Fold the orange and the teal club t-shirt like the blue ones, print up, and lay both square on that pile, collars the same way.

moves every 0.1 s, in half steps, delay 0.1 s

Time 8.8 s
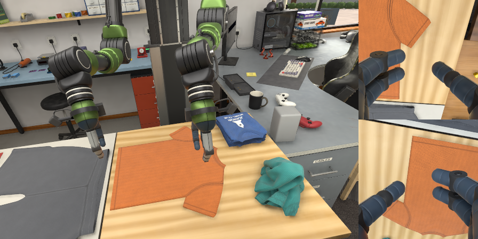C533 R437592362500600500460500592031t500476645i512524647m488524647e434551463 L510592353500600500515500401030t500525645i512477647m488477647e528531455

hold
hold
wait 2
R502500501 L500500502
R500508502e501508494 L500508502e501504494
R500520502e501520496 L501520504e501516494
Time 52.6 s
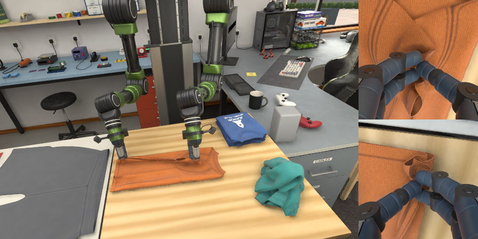C533 R430648411500600500465500594000t500495645i512506647m488502646e436611511 L506644400500600500515500401000t500506645i512495647m488495647e534607496

R501506496 L502516481
R501504496 L502514483
R501504498 L503512485
R501502498 L501510487
hold
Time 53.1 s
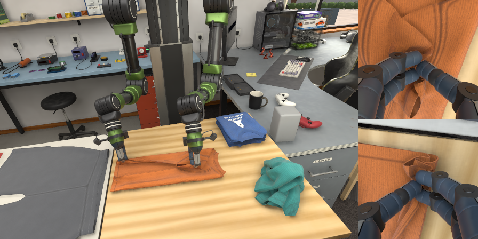C533 R430649410500600500465500594000t500495645i512506647m488502646e436611510 L506648396500600500514500401000t500506645i512495647m488495647e534606493

L501502496
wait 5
Rt500524485i500479489 Lt500474484i500521489m500522488
R500498500t500516490i500486492m500490494 Lt500482490i500513493m500514492
Rt500499498i500501498m500505499 Lt500499497i500498498m500499497
Rt500487501i500511500m500515501 Lt500511500i500488500m500488499
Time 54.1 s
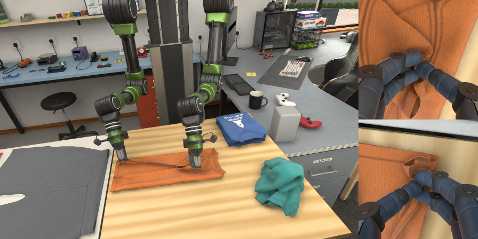C533 R430649410500600500465500594000t500495644i512506647m488502645e436611510 L506648395500600500514500401000t500506645i512495647m488495647e533606492

Rt500485502i500513501m500517502 Lt500514501i500486500m500486500
Rt500486502i500512501 Lt500514502i500487501m500487501
Rt500494500i500506500m500506500 Lt500506500i500494500m500494500
Rt500499500i500501500 Lt500501500m500499500
L500498500i500501500
